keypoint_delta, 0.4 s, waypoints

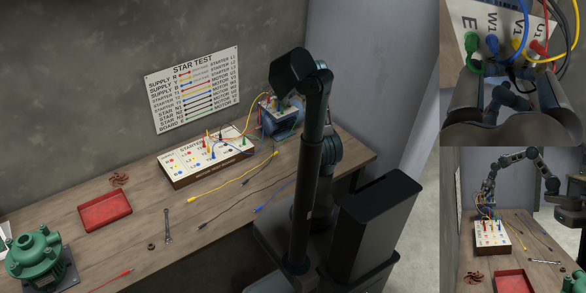R 245 1058 1512, 4 91 42, 9 -42 90, 0, tips 0 -34 157, 20 0 157, 0 -24 98, -20 0 157. Base. Camera 2006, -4 67 74, 100 7 0

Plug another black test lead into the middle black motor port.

R499437497497504485501506485t500499500i500500500m500500500r500500500 B500500500
